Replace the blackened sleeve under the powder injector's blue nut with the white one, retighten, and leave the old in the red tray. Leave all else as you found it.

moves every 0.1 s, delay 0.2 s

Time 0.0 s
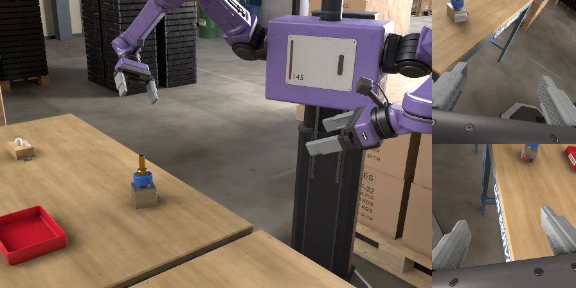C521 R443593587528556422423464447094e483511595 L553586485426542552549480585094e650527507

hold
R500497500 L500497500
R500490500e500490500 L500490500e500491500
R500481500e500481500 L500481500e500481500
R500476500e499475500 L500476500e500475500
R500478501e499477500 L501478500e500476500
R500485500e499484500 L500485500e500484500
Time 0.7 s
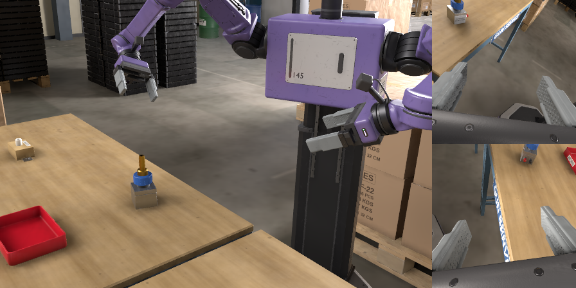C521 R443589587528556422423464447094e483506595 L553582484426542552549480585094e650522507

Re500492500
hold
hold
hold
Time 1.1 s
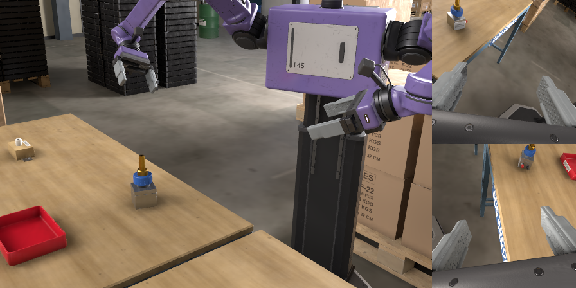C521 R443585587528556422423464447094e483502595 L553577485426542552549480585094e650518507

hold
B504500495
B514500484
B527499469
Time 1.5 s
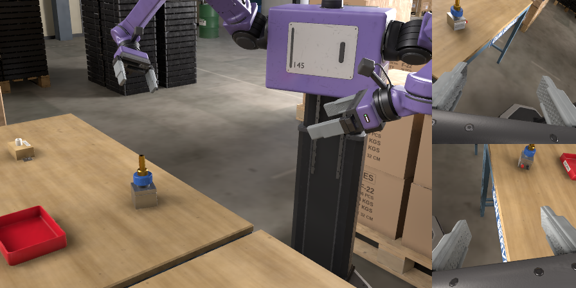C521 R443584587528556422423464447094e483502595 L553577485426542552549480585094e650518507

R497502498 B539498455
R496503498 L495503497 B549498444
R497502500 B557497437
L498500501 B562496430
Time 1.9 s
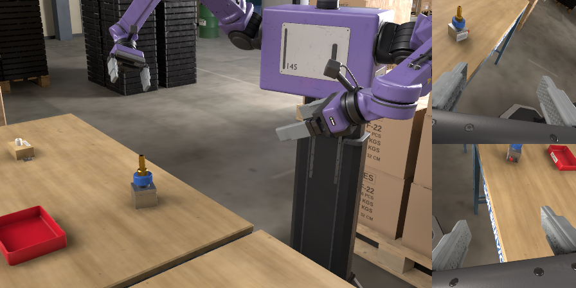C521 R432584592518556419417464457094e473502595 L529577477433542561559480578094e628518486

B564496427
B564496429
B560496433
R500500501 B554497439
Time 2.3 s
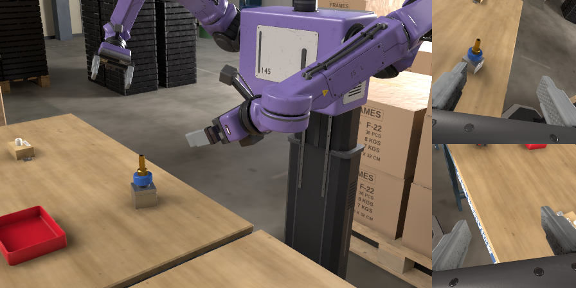C521 R416584604500556417410464475094e456502598 L485577470447542574574480564094e584518459

B545498450
B535498461
R503498501 B523499473
R503498500 B510499489
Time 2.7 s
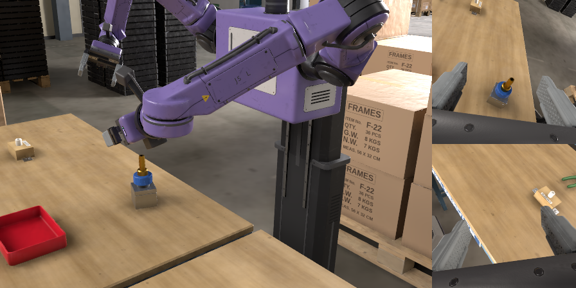C521 R404585615487556418407465490094e444502603 L452577472460542582583480551094e548518444

R502498499 L504498499
L505498499
hold
hold
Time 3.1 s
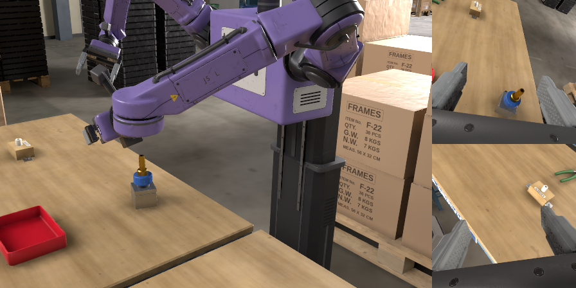C521 R404584616486556418407464492094e443502603 L449577472461542582584480550094e544518443

hold
B500500500
R500500499500500501500
R498501497500499504500
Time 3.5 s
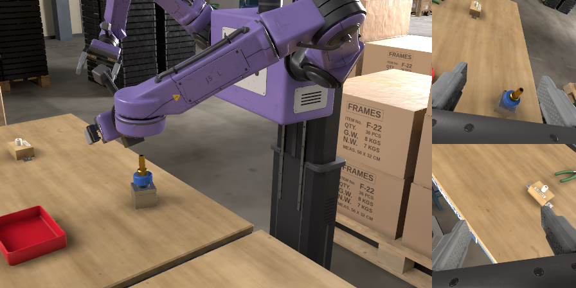C521 R403585616486556418407464492094e443502603 L448577472461542582584480550094e544518443

R494503495500499507500
R490506493501499510500
R487508491502499512500e500500499
R484509488502498515500
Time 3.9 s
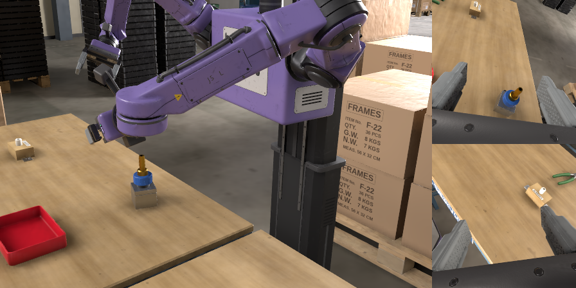C521 R402585614483555418410458491094e442502602 L449577472461542582584480550094e544518443

R482510486503498519500
R479512484504499521500e499502497
R476513483505500523500e500502496
R473514481506501524500e500502497
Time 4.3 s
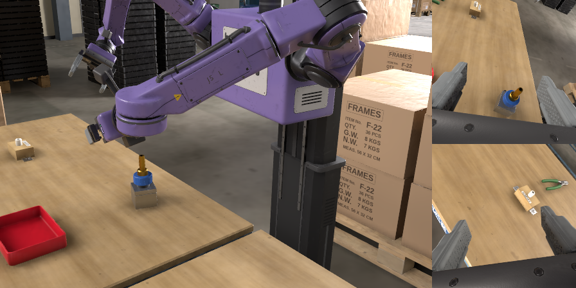C521 R397588611475554419418444488094e442502602 L449577472461542582584480550094e544518443

R472515481508502526500e499502496
R471516482510504526500e499502495
R471518483512505526500e499502494
R470520483514507524500e499503494
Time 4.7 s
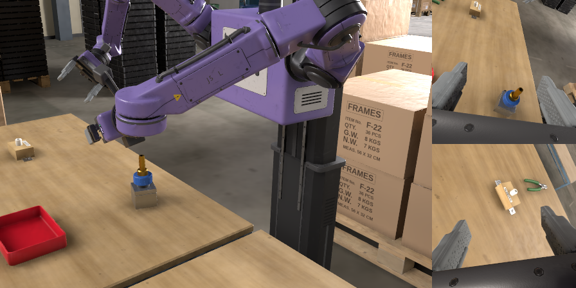C521 R388593604460550423437424483094e442503601 L449577472461542582584480550094e544518443

R471521483515508522500e499503494
R473522484517510520500e499502495
R476524483518511517500e499502496
R480526482519512513500e500501497
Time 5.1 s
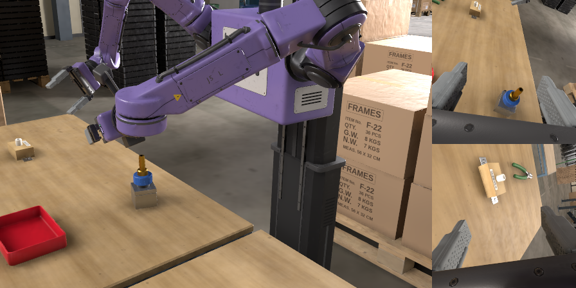C521 R376601598439547437461412472094e441504599 L449577472461542582584480550094e544518443

R485528479519512508500e500501497
R492529474518512503500e500500498
R499529468517510497500e500499500
R507530461515508492500e500499501
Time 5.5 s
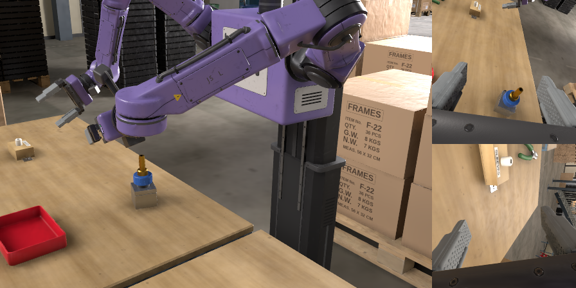C521 R370610591425551457467415458094e441505598 L449577472461542582584480550094e544518443

R516529453512506487500e500499502
R525527446508504483500e500500503
R533524439505501480500e499500503
R544525425499497476500e496505502
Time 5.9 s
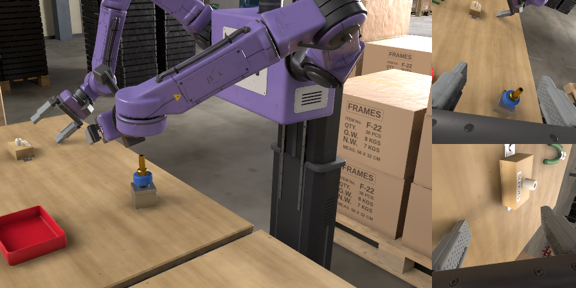C521 R373619578429565473454427449093e441504599 L449577472461542582584480550094e544518443

R495502499500501500500 B500500500
hold
R496501500 L498500500
R496501500 L499499501
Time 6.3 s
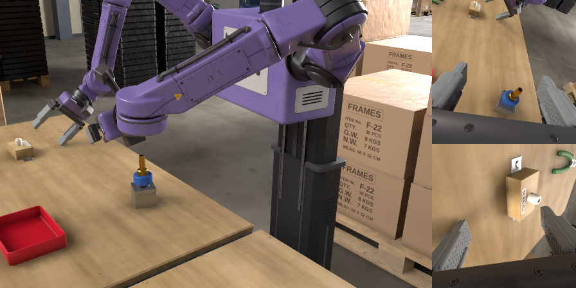C521 R375619576431568475451431447094e442503598 L449577472461542582585480550094e544518443

L499500500
R496501500
R496499500 L498501499
R496497500
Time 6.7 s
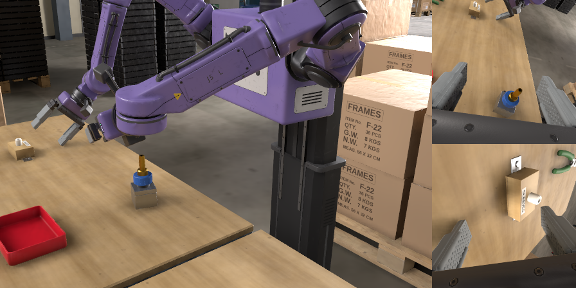C521 R375619576432568474451431448094e442504599 L449577473461542582585480550094e544518443

R497492500 L499500500
R499486501
R502479500498499499500
R504475498497499496500
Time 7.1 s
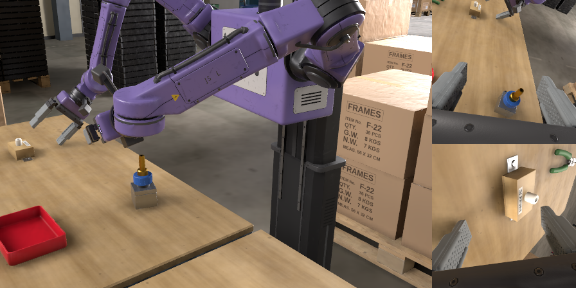C521 R374618576431567474451430448094e442503600 L448577472462542582585480550094e544518443

R506476495493498491500
R509480493490497486500
R512484490487496481500
R514486489485495479500
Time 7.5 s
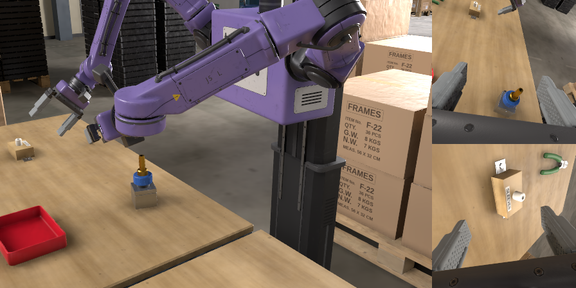C521 R376609574437571468446431452094e447497611 L449577472462542582585480550094e544518443

R515487487484495478500
R515487487483494478500
R514488487484495479500
R513489489486495481500
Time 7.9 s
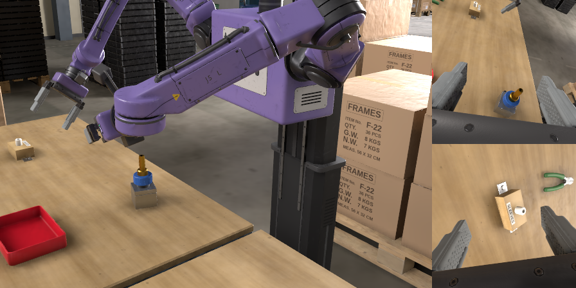C521 R381605570458577452432438461094e448503636 L449577472462542582585480550094e544518443

R510491492489496485500
R507493494492497489500
R504496497
hold
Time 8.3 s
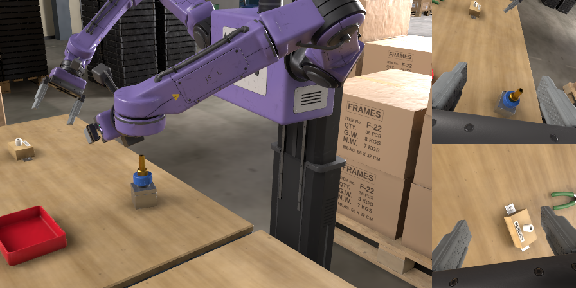C521 R384602568474576440423446465094e448511647 L448577473462542582585480550094e544518443

hold
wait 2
R502501499500500499500
R505502496500499498500
R511504491499498496500e496499494
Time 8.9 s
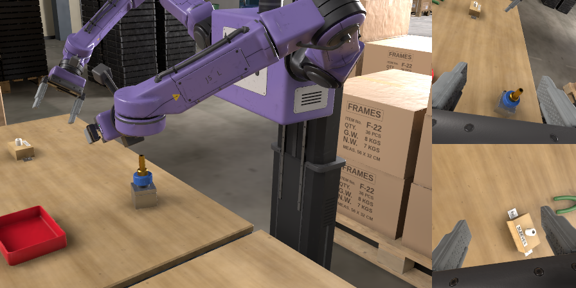C521 R385601567477575438422448466094e448513650 L448577472462542582585480550094e544518443

R517506486499496494500e494497490
R525508480498494491500e492496485
R532509474497493489500e490496481
R538510468496492486500e488497477
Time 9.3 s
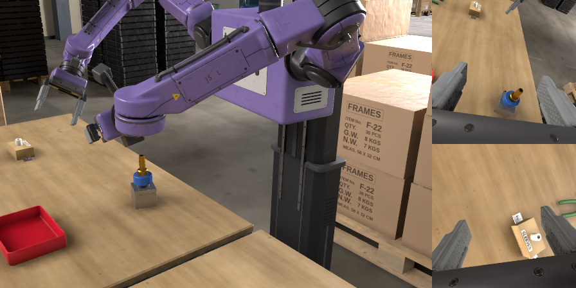C521 R389602564483575437420451464094e446513647 L448577472462542582585480550094e544518443

R544510462495491484500e486498473
R550510458493491483500e485500469
R555509454491491482500e484502467
R558507451489492481500e483505465
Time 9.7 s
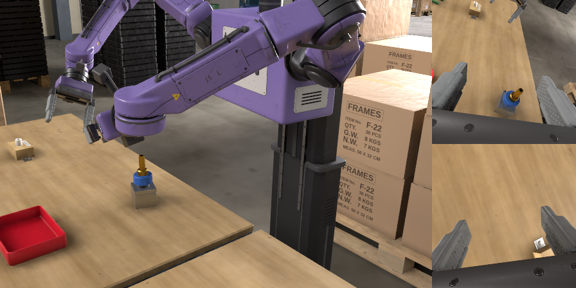C521 R401606553501574432417463459094e441512638 L448577472461542582585480550094e544518443

R560505449487493480500e483508463
R559504449486495480500e483512461
R558503450486497480500e484515461
R555502452486499481500e485517462
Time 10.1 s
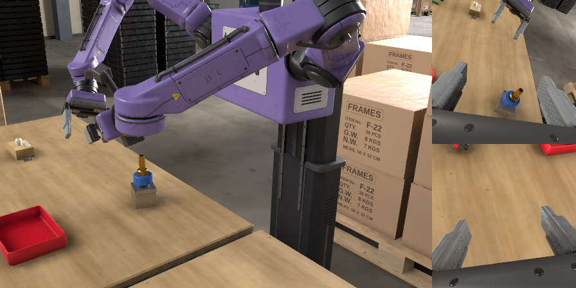C521 R418608538520564426415474455094e437513629 L448577472461542582585480550094e544518443

R551502455487501483500e487519463
R545502459488503484500e489521466
R540503463489504486500e491521469
R534503468491505488500e493520472
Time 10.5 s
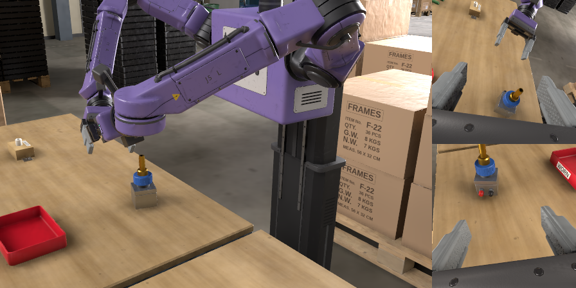C521 R439609520535544417411488456094e431519613 L448577472461542582585480550094e544518443

R528504474493506490500e494518477
R522503480495506492500e496515481
R517503485496505494500e497512486
R511502491497503496500e498509491
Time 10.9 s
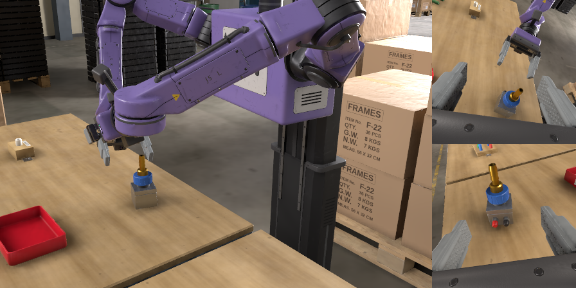C521 R450611509535530411407496462094e429525605 L448577472462542582585480550094e544518443

R506501495
hold
hold
hold
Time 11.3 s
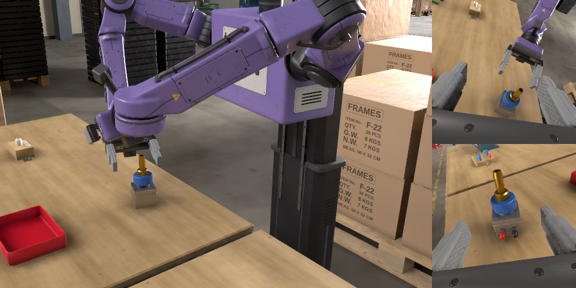C521 R453611506533526409406500466094e428527602 L448577472462542582585480550094e544518443

R501503497500500500484 L501502502498503499476
R503507493 L503504504495507498500
R506513486 L505507508490514497500
R508519479 L507510512485520496500
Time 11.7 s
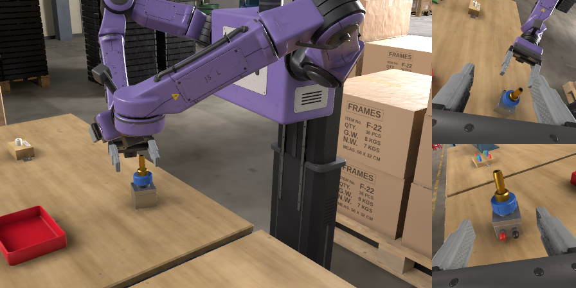C521 R454612505533526409406499466078e428529601 L449577473464544582586481548070e543517444

R509522475 L509513515481525495500
R509523474 L511515516478529496500
R507519479 L511515516477530497500
R505514485 L510515515476531499500
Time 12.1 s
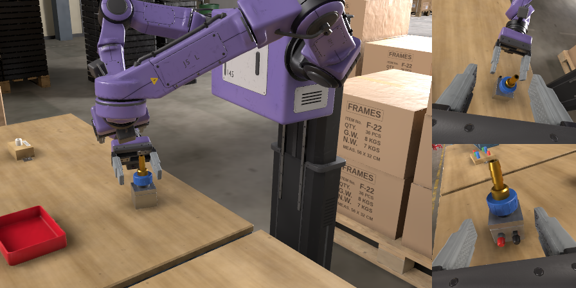C521 R457619497533526409406500465078e428536594 L452582477488561578595484527070e533514449

R503507492 L509514514476530501500
R502503497500501500460 L508514513477530504500
R501501499500501500460 L508513513478530506500
R501500500500500500460 L507513512478530507500
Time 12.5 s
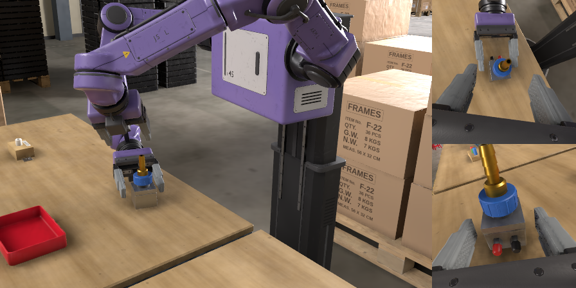C521 R458622493533526409406500466078e428540591 L455586481510578562599487500070e526510456

R500500500500500500490 L506513512479530509500e493483525
R500500500500500500490e501497497 L504513512479530511500e497483523
R500500500500500500490 L503513512481531514500
L502512513482531515500
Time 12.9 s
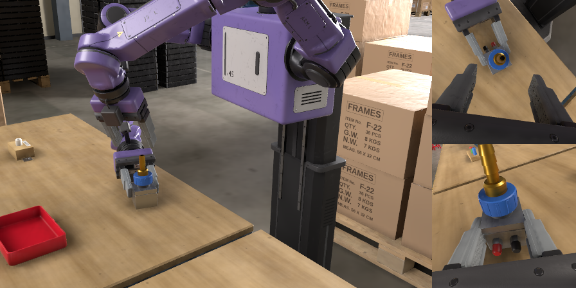C521 R458622493533526409406500466050e428540590 L457591486519592535594492468070e522504466

L501510513484529516500
L501509513486527515500
L500507509489521512500
L500505507493515509500
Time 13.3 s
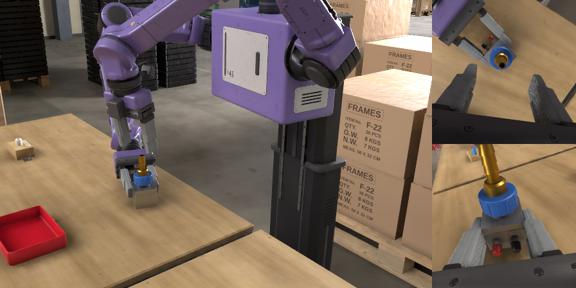C521 R458622493533526409406500466050e428540590 L457595490510599509578498438070e523498472

hold
hold
L500500500500501501500
hold
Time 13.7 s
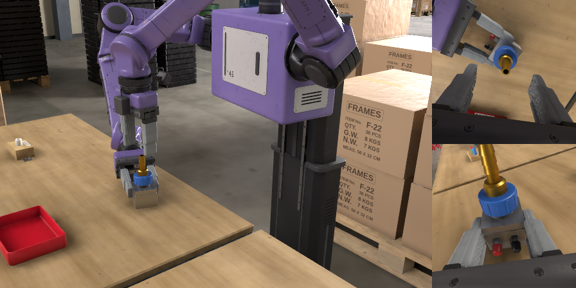C521 R458622493533526409406500466050e428540590 L457596492501600500567500426070e525494476

hold
hold
L500500500500524500492e501508486
L500500500500548500500
L500501500500566500500e503521466
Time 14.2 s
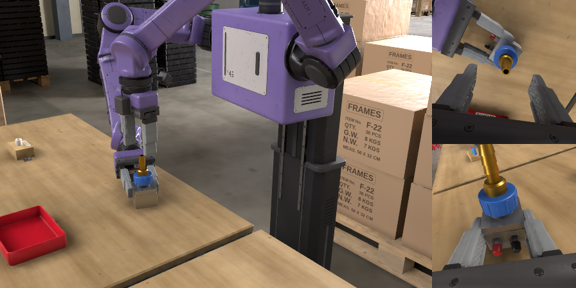C521 R458622493533526409406500466050e428540590 L457596492500600500562500422068e525495475

L500501499500571500500
L500500500500573500500
L500500500500573500500e502527470
L500500500500573500500
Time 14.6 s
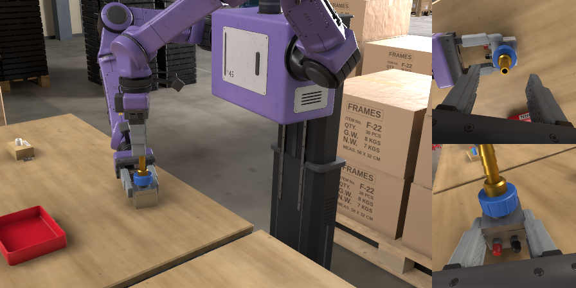C521 R458622493533526409406500466050e428540590 L457596492500600500488500401062e526502464

L500500500500573500500
L500500500500573500500e501528477
L500500500500574500500
L500500500500574500500
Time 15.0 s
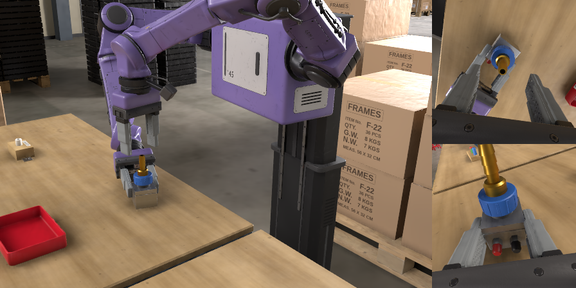C521 R458622493533526409406500466050e428540590 L457596492501600500417500444062e526511456

L500501500500574500500e500529483
L500504500500573500500
L500511500500573500500
L501521500500573500500e497535487
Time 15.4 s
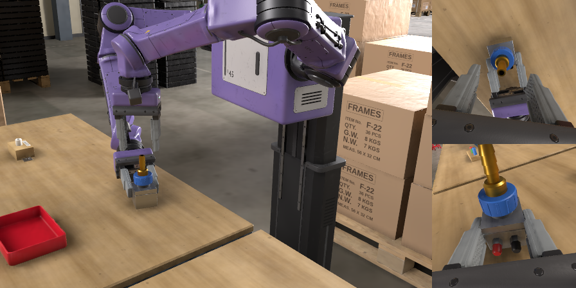C521 R458622493533526409406500466050e428540590 L457597492500600500404501527062e526520450

L502531500501574500500e497541487
L502539500501574500500e498544488
L502541500501574500500e498544491
L501534500500574500500e500538493
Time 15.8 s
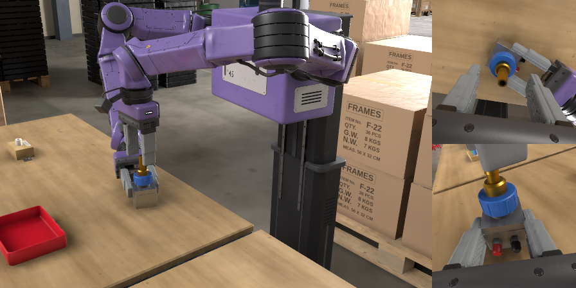C521 R458622493533526409406500466050e428540590 L458604492501600500448500585062e525529446

L501524500500570500500e501531495
L501513500500550501500
hold
hold
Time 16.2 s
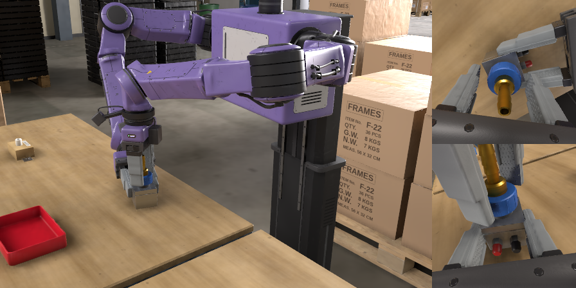C521 R458622493533526409406500466050e428539590 L458615492501600500534500594062e525544444

L500500500500502500500
hold
hold
L500500500500500500460
L500500500500500500460
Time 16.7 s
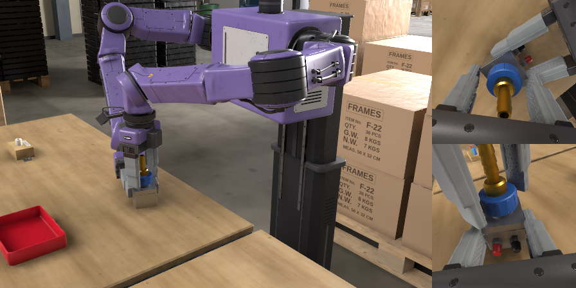C521 R458622493533526409406500466050e428540590 L458615492500600500542500591062e525545444

L500500500500500500460
L500500500500500500490
L500500500500487500490
L500500500500465500490
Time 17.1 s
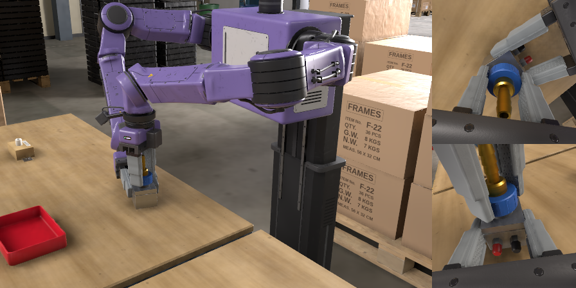C521 R458622493533526409406500466050e428540590 L458615492500600500542500591041e525545444

L500500500500445500500e499486502
L500500500500434500500
L500500500500430500500e499484503
L500500500500429500500
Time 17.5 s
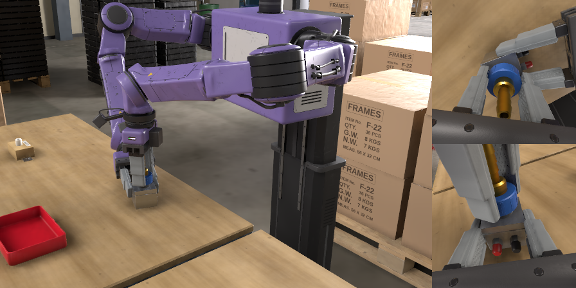C521 R458622493533526409406500466050e428540590 L458615492500600500502500600041e524541444

L500500500500429500500e498481505
L500500500500428500500
L500500500500428500500e497480507
L500500500500428500500
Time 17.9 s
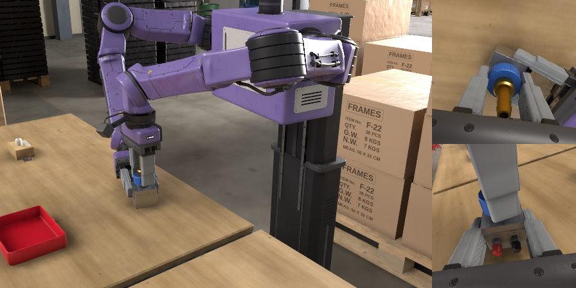C521 R458622493533526409406500466050e428540590 L458615492500600500428500569041e524534446

L500500500500429500500e496481509
L500500500500429500500
L500500500500429500500e496479511
L500500500500428499500
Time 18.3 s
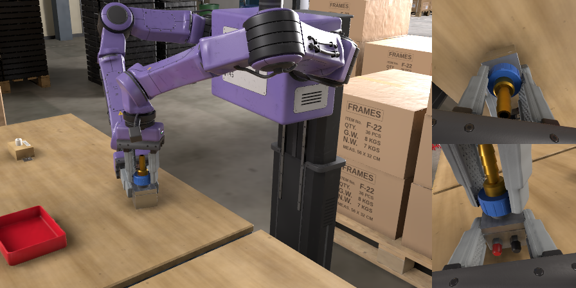C521 R458622493533526409406500466050e428540590 L458615492500600500400500493041e523527449

L500500500500428499500e495478514
L500500500500428499500
L500500500500429500500e495477518
L500500500500429500500
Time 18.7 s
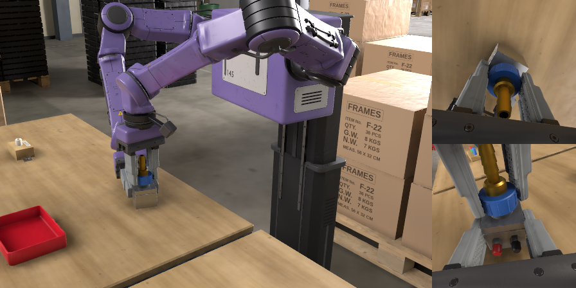C521 R458622493533526409406500466050e428540590 L458615492500600500438500422041e521519454

L500500500500429500500e494478521
L500500500500428500500
L500500500500428500500e494478525
L500500500500428500500
